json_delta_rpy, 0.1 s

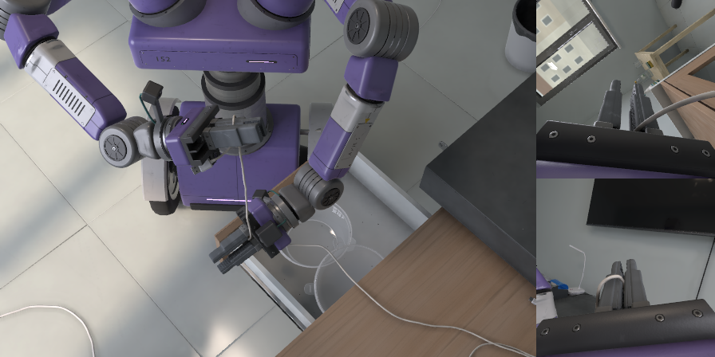R 546 116 550, 12 91 39, 88 -28 38, 6. L 612 46 223, 62 -76 -20, 46 55 -69, 16. Camera 1111 191 1410, -49 -5 -87, -6 100 -3

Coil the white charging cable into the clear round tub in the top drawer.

{"right": {"position": {"x": -0.3, "y": -0.8, "z": -2.5}, "rotation": {"roll": 1.9, "pitch": 10.4, "yaw": 4.8}, "grip": 0.00}}
